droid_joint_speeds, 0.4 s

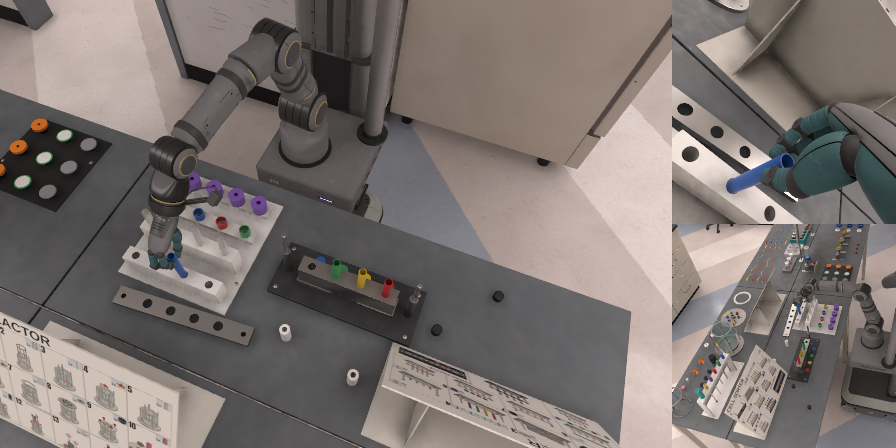R joints 5 12 -3 87 5 44 -8, 562 -50 139, 0 0 -100, 100 -6 0, 9, tips 14 31 105, 19 52 104, 3 52 103. Torso joints 377. Base. Camera 830 388 990, -47 -17 -86, -38 93 2

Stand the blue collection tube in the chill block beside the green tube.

[-0.16, -0.09, 0.07, -0.32, -0.13, 0.40, 0.18, 1.00, 0.000, -0.004, 0.001, 0.000, 0.000, 0.000, 0.000, 0.000, 0.000, 0.000, 0.000, 0.000, 0.000]
